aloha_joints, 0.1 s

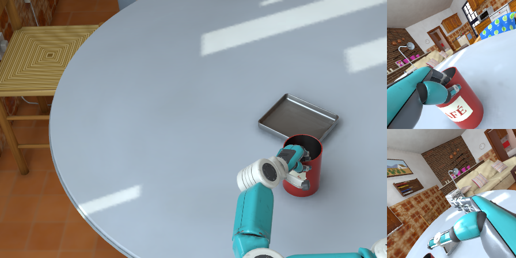R joints 80 34 -11 127 -116 68 -69, 355 -54 310, 13 99 6, 98 -14 11, 63, tips 10 -8 81, 14 69 82, 3 70 83, -8 70 80, -19 69 68. L joints 89 105 -72 111 142 -41 -29, 341 268 95, 24 -51 -83, -86 28 -42, 0, tips 13 -31 80, 10 -39 82, 3 -32 82, -8 -31 80, -18 -43 72. Torso joints 145. Camera -475 397 1019, 71 8 -70, 5 -100 -7
[1.555, 1.835, -1.259, 1.942, 2.478, -0.720, -0.509, 0.00, 0.013, -0.031, 0.080, 0.010, -0.039, 0.082, 0.003, -0.032, 0.082, -0.008, -0.031, 0.080, -0.018, -0.043, 0.072, 1.390, 0.587, -0.191, 2.209, -2.028, 1.185, -1.213, 1.00, 0.010, -0.008, 0.081, 0.014, 0.069, 0.082, 0.003, 0.070, 0.083, -0.008, 0.070, 0.080, -0.019, 0.069, 0.068, 0.145]

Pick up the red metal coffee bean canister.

[1.554, 1.834, -1.245, 1.938, 2.468, -0.731, -0.494, 0.01, 0.009, -0.047, 0.070, 0.013, -0.026, 0.077, 0.004, -0.023, 0.076, -0.008, -0.031, 0.081, -0.018, -0.043, 0.072, 1.390, 0.587, -0.191, 2.209, -2.028, 1.185, -1.213, 1.00, 0.010, -0.008, 0.081, 0.014, 0.069, 0.082, 0.003, 0.070, 0.083, -0.008, 0.070, 0.080, -0.019, 0.069, 0.068, 0.145]
